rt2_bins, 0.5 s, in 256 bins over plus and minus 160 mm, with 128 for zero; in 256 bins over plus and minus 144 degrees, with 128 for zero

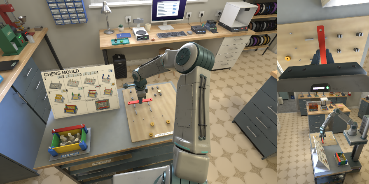R 597 37 63, 1 -2 -100, 100 6 0, 19. Base. Camera 4 138 747, 70 -10 -71, -15 -99 0

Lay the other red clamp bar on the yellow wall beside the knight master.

0 82 203 153 128 128 128 254 128 128 128
